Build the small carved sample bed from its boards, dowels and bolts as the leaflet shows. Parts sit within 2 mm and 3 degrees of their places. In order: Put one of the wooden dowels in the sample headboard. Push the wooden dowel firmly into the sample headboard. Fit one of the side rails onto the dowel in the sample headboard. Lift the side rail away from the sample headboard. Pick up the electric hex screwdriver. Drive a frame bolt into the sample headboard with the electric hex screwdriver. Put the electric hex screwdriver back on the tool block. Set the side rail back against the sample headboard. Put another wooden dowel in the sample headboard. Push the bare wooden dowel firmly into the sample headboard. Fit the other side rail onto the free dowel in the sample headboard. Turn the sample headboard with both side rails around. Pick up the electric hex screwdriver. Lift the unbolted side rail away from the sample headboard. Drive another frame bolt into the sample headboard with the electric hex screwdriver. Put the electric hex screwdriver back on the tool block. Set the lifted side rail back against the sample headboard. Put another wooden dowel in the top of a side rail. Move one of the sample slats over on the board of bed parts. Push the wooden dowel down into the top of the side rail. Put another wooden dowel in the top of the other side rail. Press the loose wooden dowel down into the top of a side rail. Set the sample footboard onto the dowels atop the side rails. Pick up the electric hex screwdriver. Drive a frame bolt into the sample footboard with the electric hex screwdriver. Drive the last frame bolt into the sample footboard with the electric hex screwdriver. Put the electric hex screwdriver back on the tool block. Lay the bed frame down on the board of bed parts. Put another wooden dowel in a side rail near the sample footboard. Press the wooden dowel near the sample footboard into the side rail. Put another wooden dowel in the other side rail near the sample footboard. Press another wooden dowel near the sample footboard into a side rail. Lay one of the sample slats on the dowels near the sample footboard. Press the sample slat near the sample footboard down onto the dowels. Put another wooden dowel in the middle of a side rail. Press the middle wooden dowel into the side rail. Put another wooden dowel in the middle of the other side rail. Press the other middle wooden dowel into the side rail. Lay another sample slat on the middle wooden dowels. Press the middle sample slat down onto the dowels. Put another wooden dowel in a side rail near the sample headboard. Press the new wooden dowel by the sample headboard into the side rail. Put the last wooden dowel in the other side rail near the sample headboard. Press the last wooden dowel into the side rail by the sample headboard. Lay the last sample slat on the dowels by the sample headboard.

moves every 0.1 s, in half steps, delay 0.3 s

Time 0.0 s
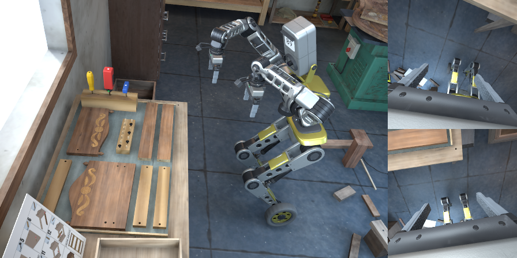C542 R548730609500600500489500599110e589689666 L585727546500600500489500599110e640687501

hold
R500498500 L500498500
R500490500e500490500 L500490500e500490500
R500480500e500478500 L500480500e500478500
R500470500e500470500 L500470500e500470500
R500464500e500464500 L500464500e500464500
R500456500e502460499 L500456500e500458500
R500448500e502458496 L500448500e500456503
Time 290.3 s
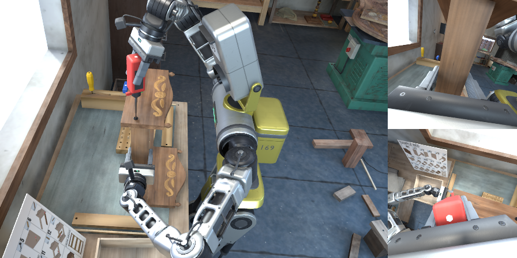C542 R470638453468593481450501587042e504619526 L476713456500501600600500500060e517687348

hold
R495522497
hold
hold
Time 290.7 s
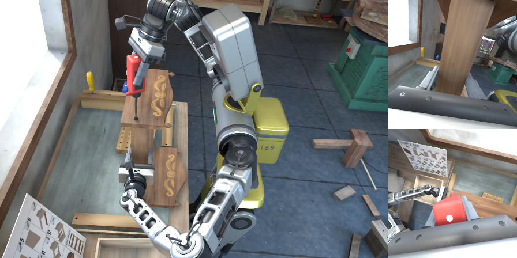C542 R470638453468593481450501587042e504619526 L476713456500501600600500500060e517687348

hold
hold
R497522497
hold
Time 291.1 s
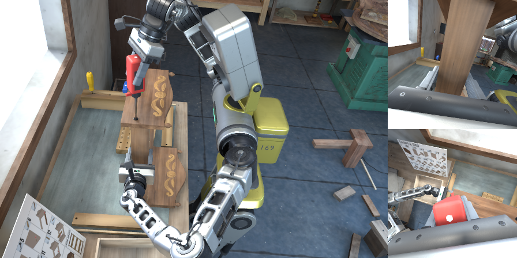C542 R470638453469593481450501587042e504619526 L476713456500501600600500500060e517687348

hold
hold
R496522498
hold
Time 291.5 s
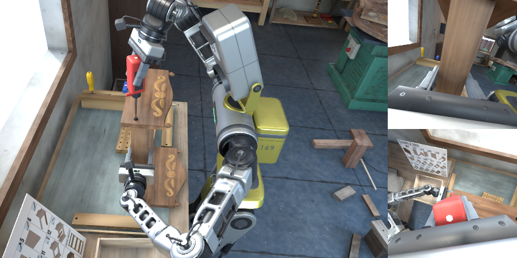C542 R470639453468593481450501587042e504619526 L476713456500501600600500500060e517687348

hold
R496522498
hold
hold
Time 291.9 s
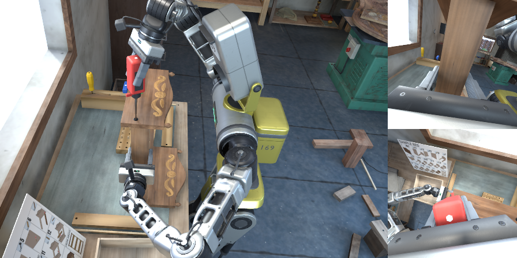C542 R470639452469593480447501585042e503619526 L476713456500501600600500500060e517687348

hold
R496522498503508497500
R496520498503506497500
R497516500502502499500
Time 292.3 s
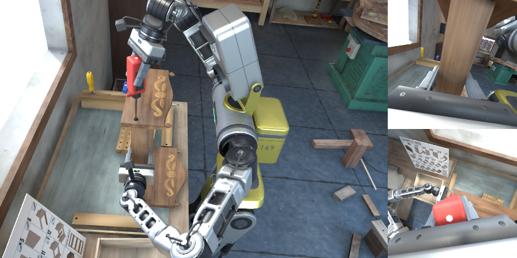C542 R470639452469593479446501584042e503619526 L476713456500501600600500500060e517687348

R497510500502498499500
R497498500504496499500
R499482498503496500500
R501462502
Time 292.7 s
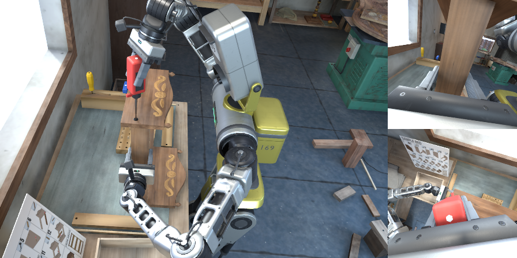C542 R470639452469593479445501583042e503620527 L476713456500501600600500500060e517687348

R501452502
R502456499
R502468499
R500484500
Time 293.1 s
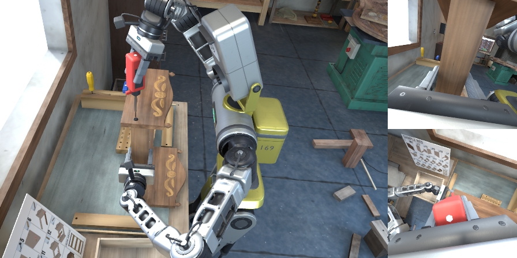C542 R470632452470593480443500582042e505618523 L476713456500501600600500500060e517687348

R500494500
hold
hold
L502500499500500500522
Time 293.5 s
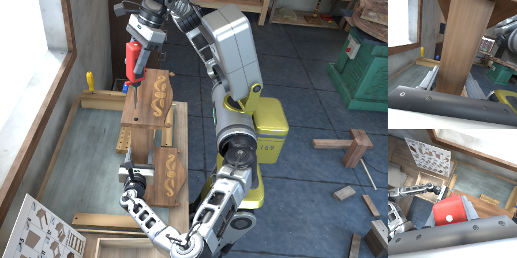C542 R470628452470593480443499582042e506617520 L476713456500501600600500500060e517687348

hold
hold
hold
R500500503 L499502498
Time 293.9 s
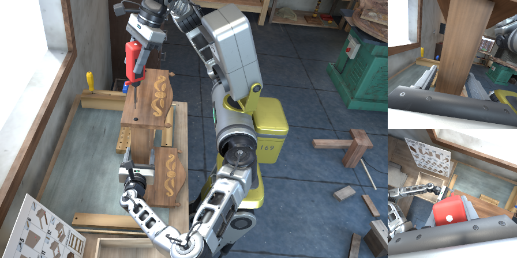C542 R470628452470593480443499582042e506617520 L476713456500500600600500500082e517687348

R494502518500508500500 L500502487
R486504537501516502500 L502500473
R474506564500528503500 L499500457
R463508588499540506500e506500565 L499500447
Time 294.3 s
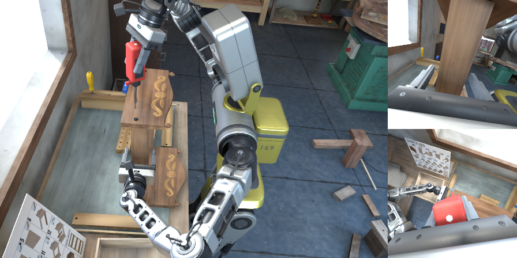C542 R469628454469593480445499583042e506617521 L476713455500500600600500500082e518687347

R456512605499548506500e511500571 L501500453
R455514613498550507500e511504571 L501500466
R455516616498552507500e511510568 L499500483
R455518616499552506500e510512561
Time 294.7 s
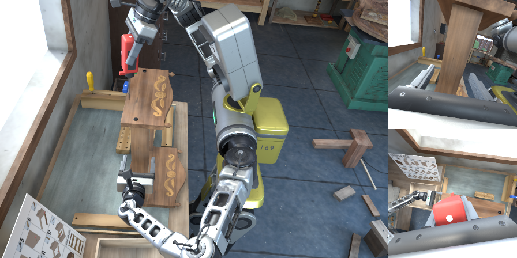C542 R460631475461592492475498597042e507617534 L476713444500501600600500500082e525685344

R461528611500548503500e508516558 L500500500
R467542606498544501500e508522561
R472556602499540498500
R476566598499536498500
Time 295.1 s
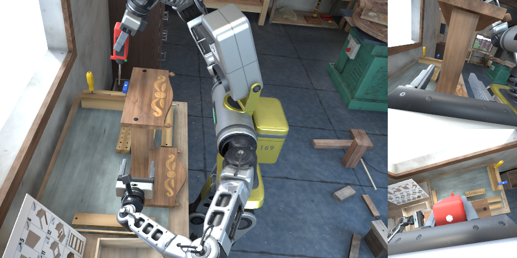C542 R451636497457590505509499600042e509620549 L476713442500501600600500500082e526684344

R478574594497534497500
R480574593497534497500
R480574593499534496500e508536548
R480574593499534496500e508534542
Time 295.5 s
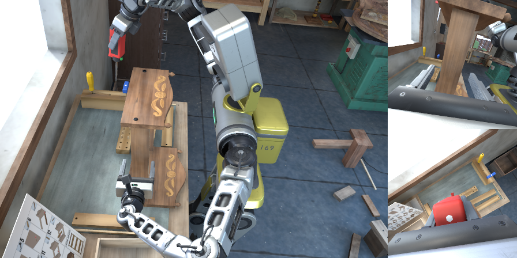C542 R445653522462591516541501591042e510628563 L476713442500501600600500500082e526684344

R480574593497534497500e507538541
R480574593497534497500e504542537
R480574593497536497500e504538530
R479572592497536497500
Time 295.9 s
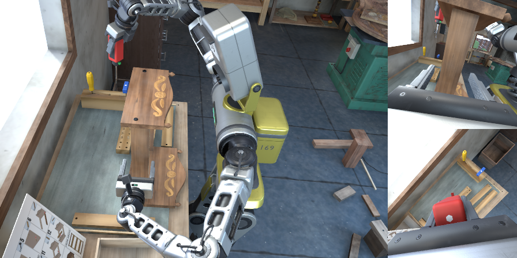C542 R441668541469592523561501580042e511637573 L476713442500501600600500500082e526684344

R477570593497536497500
R474568595499538498500
R472566597500540500500
R471566595500540500500
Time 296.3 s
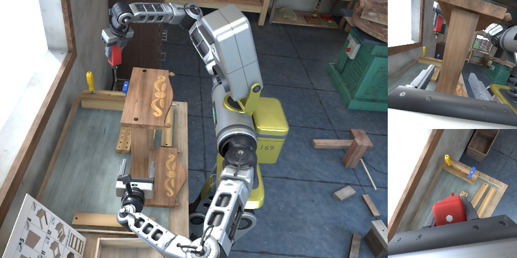C542 R436685562479593529580500560042e511645579 L476713442500501600600500500082e526685344

R471566595502542499500
R470564593503542500500
R469564592501540502500
R470566588501538502500
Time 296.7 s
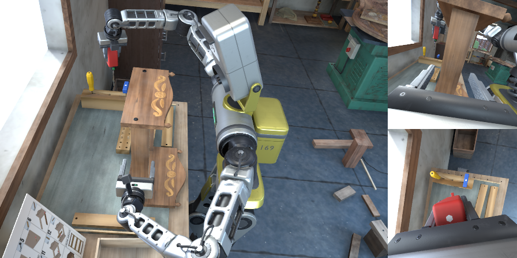C542 R429703586491594534596499527042e506653579 L476713442500501600600500500082e526684344

R475566574500532500500
R480564555500524500500
R487552531501514502500
R492534512501506502500
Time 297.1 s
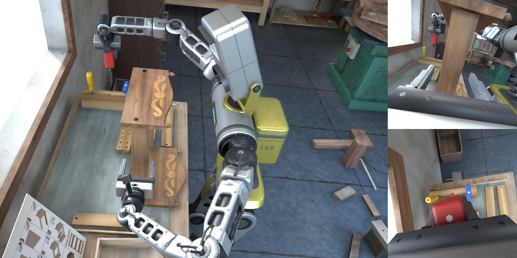C542 R423716603500593536600499502042e495663572 L476713442500501600600500500082e526684344

R496514501
hold
R499498498
hold
